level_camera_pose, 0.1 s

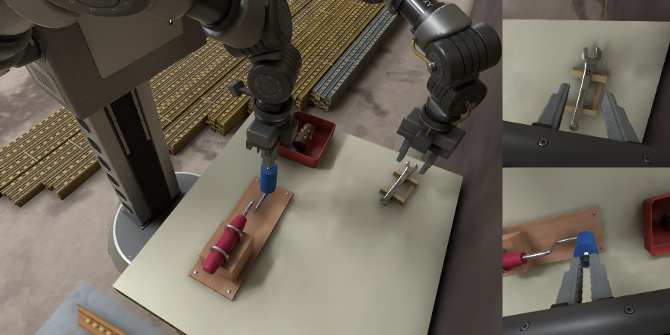R 37 538 444, 0 100 1, 47 -1 88, 11. L 364 609 491, 0 100 0, 75 0 -66, 44. Base. Camera 682, 0 79 62, 100 0 0
R509634361500600501547499588011 L591652373500600500575500434044 B500500500

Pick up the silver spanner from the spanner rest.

R509636361500600501547499588000
